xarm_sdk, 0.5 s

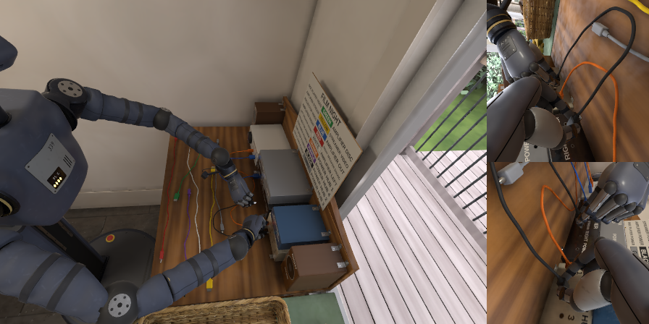R 722 -35 43, 64 9 -76, -6 100 7, 2, tips 14 35 124, 16 57 126, 7 45 62, -10 43 56, -22 42 51. L 678 90 54, 64 4 -77, -7 100 0, 2, tips 16 -35 125, 16 -58 126, 7 -45 63, -10 -43 56, -22 -42 50. Base. Camera 569 -433 870, 9 67 -74, 100 -3 9
right.set_servo_cartesian([722.4, -34.9, 42.7, 175.1, 40.2, -179.8])
right.set_gripper_position(14)
right.move_thumb(14.2, 34.7, 124.3)
right.move_index(15.9, 57.3, 125.6)
right.move_middle(6.5, 45.3, 62.2)
right.move_ring(-10.1, 42.8, 55.6)
right.move_little(-21.9, 41.8, 50.6)
left.set_servo_cartesian([678.2, 89.6, 54.1, -179.8, 40.1, -175.8])
left.set_gripper_position(14)
left.move_thumb(15.8, -34.8, 124.6)
left.move_index(15.8, -57.8, 125.6)
left.move_middle(6.6, -45.0, 62.7)
left.move_ring(-10.1, -43.2, 55.5)
left.move_little(-22.0, -41.7, 50.4)
base.move(0.0, 0.0, 0.0)

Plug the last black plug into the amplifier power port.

right.set_servo_cartesian([731.2, -35.6, 42.5, 175.1, 40.2, -180.4])
right.set_gripper_position(0)
right.move_thumb(16.7, 47.9, 120.3)
right.move_index(18.0, 44.5, 120.8)
right.move_middle(6.5, 45.0, 63.0)
right.move_ring(-10.2, 42.8, 55.5)
right.move_little(-21.4, 41.6, 50.8)
left.set_servo_cartesian([678.2, 89.7, 54.1, -179.8, 40.1, -175.8])
left.set_gripper_position(0)
left.move_thumb(17.6, -47.3, 120.8)
left.move_index(18.5, -44.8, 121.6)
left.move_middle(6.5, -45.1, 62.7)
left.move_ring(-10.2, -43.5, 55.3)
left.move_little(-21.6, -41.7, 50.4)
base.move(0.1, 0.0, 0.0)
